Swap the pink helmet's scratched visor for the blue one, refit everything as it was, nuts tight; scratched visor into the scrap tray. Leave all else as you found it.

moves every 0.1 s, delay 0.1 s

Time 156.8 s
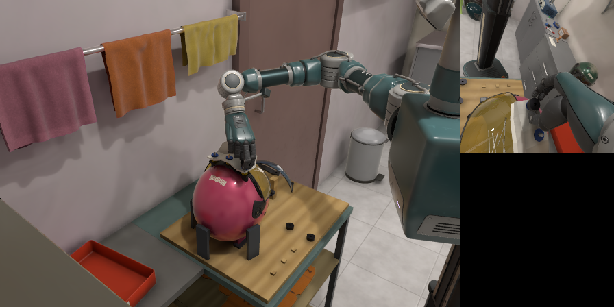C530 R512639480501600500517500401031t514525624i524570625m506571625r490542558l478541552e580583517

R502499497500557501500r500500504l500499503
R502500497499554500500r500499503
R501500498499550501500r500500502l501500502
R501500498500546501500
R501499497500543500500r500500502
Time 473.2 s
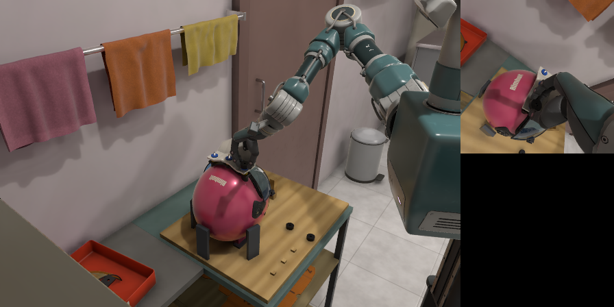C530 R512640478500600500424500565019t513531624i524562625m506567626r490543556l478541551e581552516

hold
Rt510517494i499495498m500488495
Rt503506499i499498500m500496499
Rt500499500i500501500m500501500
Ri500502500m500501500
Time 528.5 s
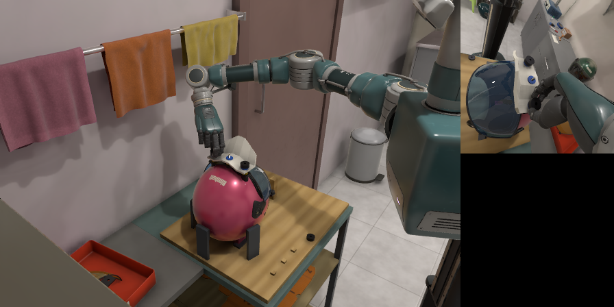C530 R490641498500600500525500403019t516532623i524565625m506567625r490540562l479539556e559581513

R502498498499558500500r500500497l500501498e552497519
R501498498499546501500
R501498498500531501500t501520493m501490496r500501497l500500498
R500498498500516501500
R500498498l500501498
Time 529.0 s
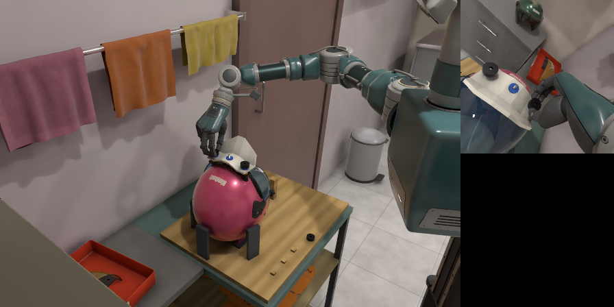C530 R490641498501600500443500418019t515532623i524565625m506566625r490540558l479541553e581580521

R500498498500501501500
Rr499501499l500501499
hold
R501498499500501500500t502522492i498488497m499488496r500502499
R501499498500510500500t502524490i498488496m499488495
R501499498500520500500
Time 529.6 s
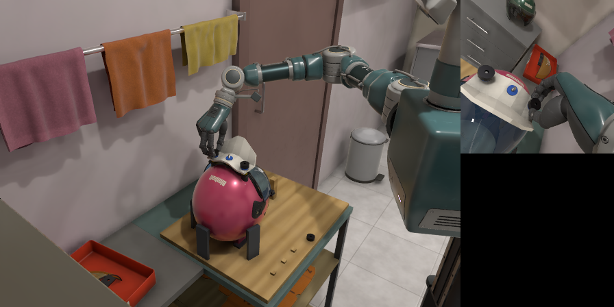C530 R490641497500600500438500421019t515532624i524565625m506567625r490542556l478542551e583580521

R502499498500526500500m500488495
R501498498500526501500
R500498498500517501500
R500498498500507500500
hold
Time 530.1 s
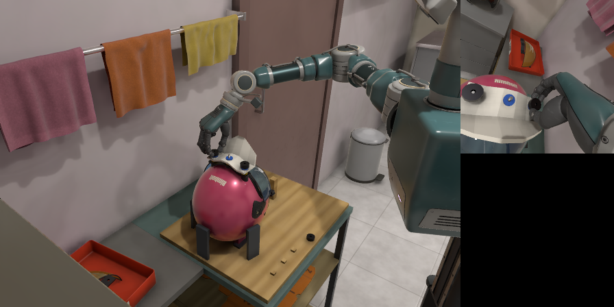C530 R490641497500600500414500449019t514532623i524564625m506566625r490543556l478542551e590579523

hold
hold
R501498498500511500500
R501498498500521500500t504524491i498488496
R501498498500526501500
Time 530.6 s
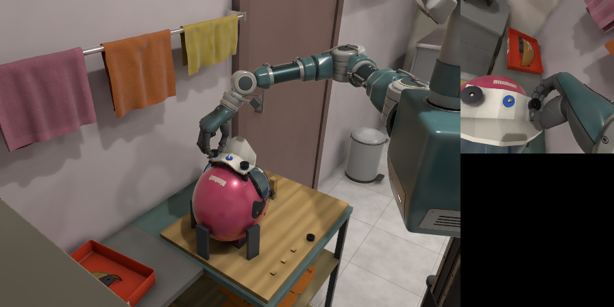C530 R490641497500600500411500454019t514532623i524564625m506566625r490543556l478542551e590579523

R500498498500524501500
R500498498500516500500
hold
hold
hold
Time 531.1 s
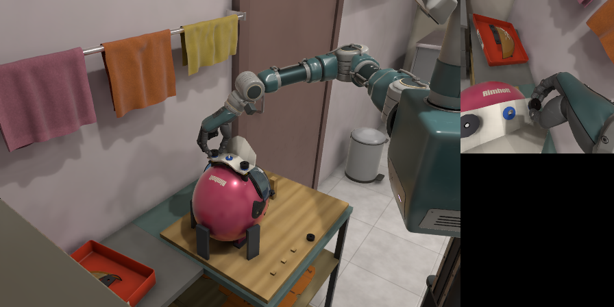C530 R490641497500600500401500484019t514532623i524564625m506566625r490543556l478542551e592579523

R501499498500510500500
R500499498500519500500
R500498497500524500500t505524490
R500498498500523500500
R500499498500515501500
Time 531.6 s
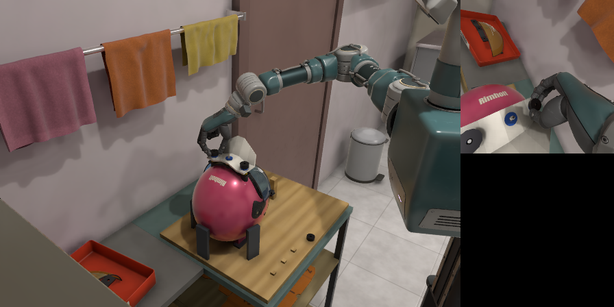C530 R490641496500600500400500505019t513532623i524564625m506566625r490543556l478542551e591579523

hold
R501498499500502500500
Rt506524491
hold
R500498499500501500500
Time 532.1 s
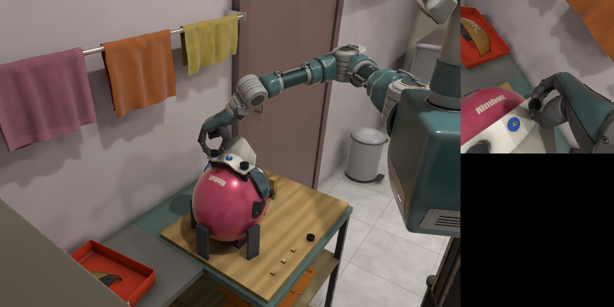C530 R490641496500600500402500519019t514532623i524564625m506566625r490543556l478542551e590580523

R500499498500509500500
R500499498500517500500
R500499498500522500500
R500499499500521500500t507525490
R500499499500514500500
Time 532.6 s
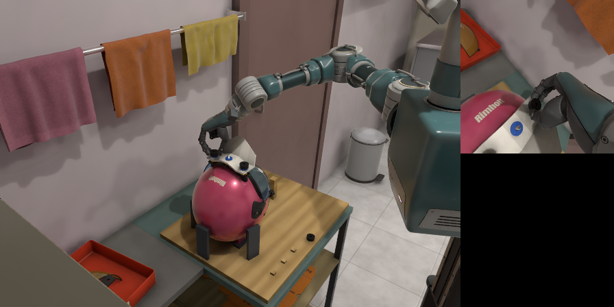C530 R490641496500600500407500537019t514532623i524564625m506566625r490543556l478542551e587580522

hold
hold
hold
R501499499500509500500
R500499498500517500500
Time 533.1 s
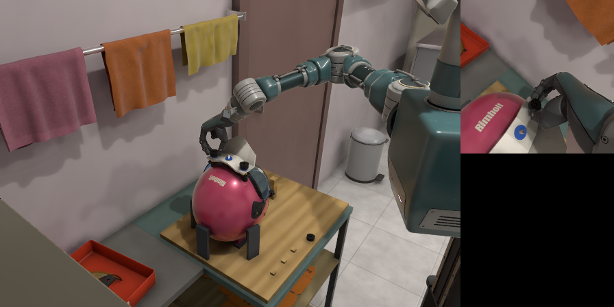C530 R490641496500600500412500548019t513531623i524564625m506566625r490543556l478542551e585580522

R499499498500520500500
R500499499500519500500t509525490i497488496
R501499499500513500500
hold
hold
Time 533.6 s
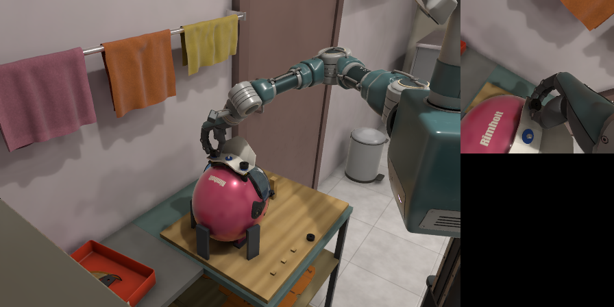C530 R489641496499600500429500571019t513531623i524564625m506566625r490543556l478542551e579581520

R501498500501508499500
R500498499500515499500
R499499498500518500500
R500499499500517500500t511526490
R501498500500512500500
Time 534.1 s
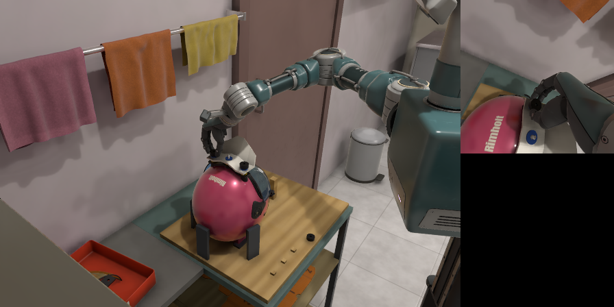C530 R489641496500600500442500581019t513531623i523564625m506566625r490543556l478542551e574581519

hold
hold
hold
R500499499501508500500
R499499499500514500500
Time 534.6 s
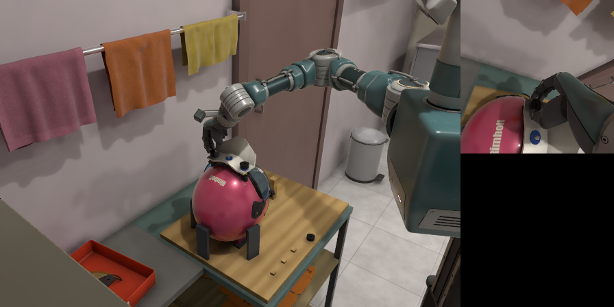C530 R489641496500600500450500586019t513531623i523564625m506566625r490543556l478542551e572581518

R499498499500518500500
R500498499500517500500
R501499500500512500500t513527489
hold
Rt515526490
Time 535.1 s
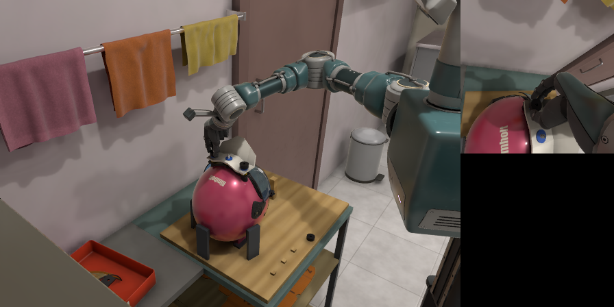C530 R489641496500600500471500596019t511531623i523563625m506566625r490543556l478542551e566582516

hold
R500498499t512520493i498491497m499491496
R501496499500500500500t504507498i499497499m500497499
R502495499t500499500i500501500m500501500
R502495499501499500500t500499500i500501500m500501500
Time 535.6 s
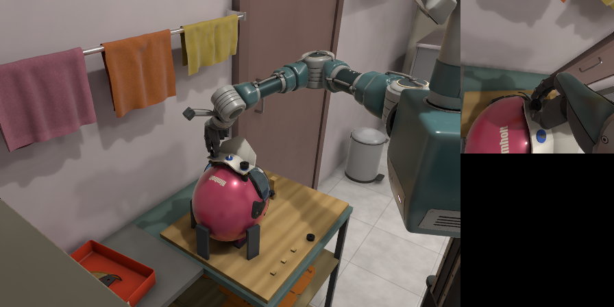C530 R489640497500600500472500596021t511530623i524564625m506567625r490543556l478542551e566582516

R502496498501494500500t501499500i500502500m500502500
R502498498500477500500t501499500i500502500m500502500e520495508
R502500498500460500500t500497500i500504500m500504500
R503500499500450500500i500502500
R503500499500447500500t502496500i500501500m500501500r500498504l501498502
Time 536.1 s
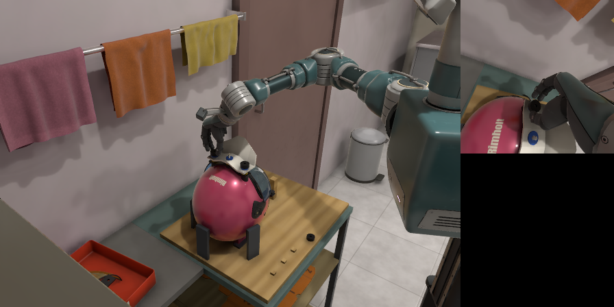C530 R489639496500600500438500578028t511527624i524568625m506571625r490543556l478542551e574581519

R502499499500448500500i500501500m500499500r500499504l500499503
R502499499500450501500t503498500r500498507l500498506
R501500499500454501500
R501500500500458501500i500501500r500500503l500500503
R501499500500460501500r500500502l501500502
